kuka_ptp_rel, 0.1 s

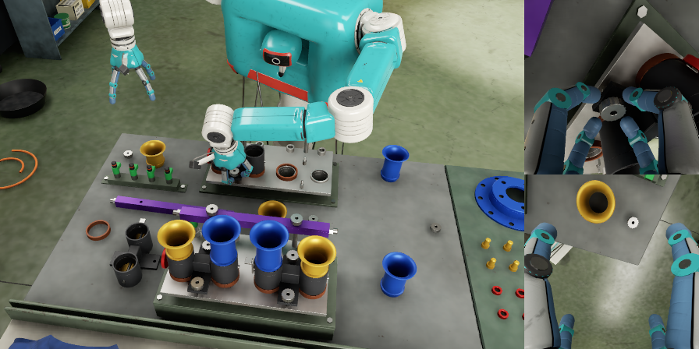R joints 97 67 -84 106 -75 84 -33, 451 -248 220, 1 0 -100, 2 -100 0, 126, tips 0 -73 123, 72 0 123, 0 72 123, -72 0 123. L joints 81 34 -78 82 -76 86 -12, 438 91 87, -31 -8 -95, 28 -96 -1, 35, tips 0 24 123, 24 0 123, 0 -24 123, -22 0 122. Torso joints 432. Base. Camera 1107 670 916, -58 -43 -69, -59 80 0

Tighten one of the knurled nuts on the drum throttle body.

L: PTP_REL {A1 -0.71, A2 2.11, A3 0.22, A4 2.63, A5 -0.46, A6 -3.26, A7 9.73}
L: GRIP(35.2)
